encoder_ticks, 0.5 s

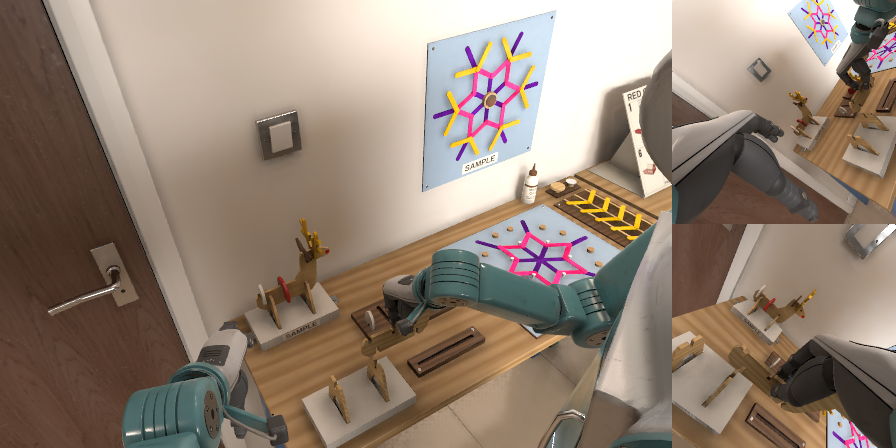R joints 21 4 -41 115 -21 -108 56, 426 -98 162, 1 -1 -100, 91 -42 1, 1, tips 15 39 124, 21 54 126, 4 55 125. L joints 80 65 -83 111 87 -35 -6, 497 197 287, 17 -19 -97, -63 74 -26, 96, tips 15 12 123, 21 -106 124, 4 -106 125. Torso joints 384. Base. Camera 131 407 833, 52 -61 -60, -80 -60 -7
2290,2099,1584,3359,1814,820,2689,1,15,39,124,21,54,126,4,55,125,2955,2786,1105,3310,3037,1652,1975,96,15,12,123,21,-106,124,4,-106,125,384,0,0,2048

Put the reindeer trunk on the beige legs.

2416,2012,1478,3157,1845,838,2813,0,16,53,119,21,45,122,4,51,124,2954,2786,1105,3310,3038,1653,1974,96,15,12,123,21,-106,124,4,-106,125,385,0,0,2048
